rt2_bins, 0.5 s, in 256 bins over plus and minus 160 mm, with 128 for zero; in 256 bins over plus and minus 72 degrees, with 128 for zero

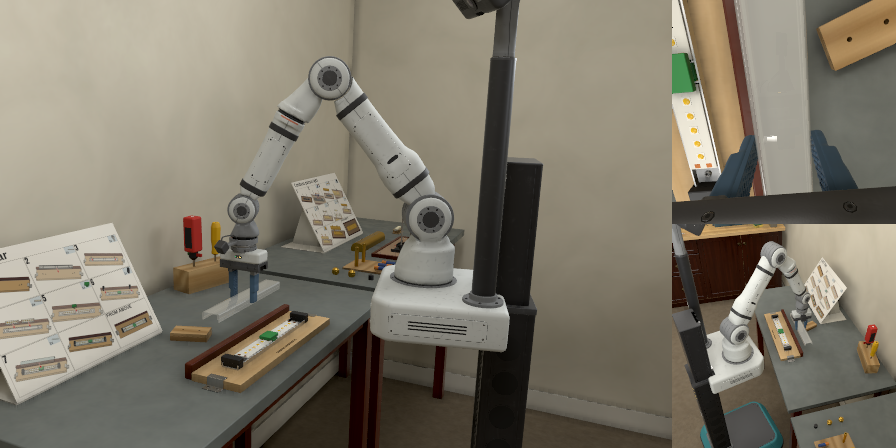R 500 79 98, 0 0 -100, 97 -23 0, 45. Base. Camera 35 1494 587, 16 -97 -20, -98 -17 3

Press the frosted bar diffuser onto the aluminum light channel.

0 101 188 112 127 128 127 165 128 128 128
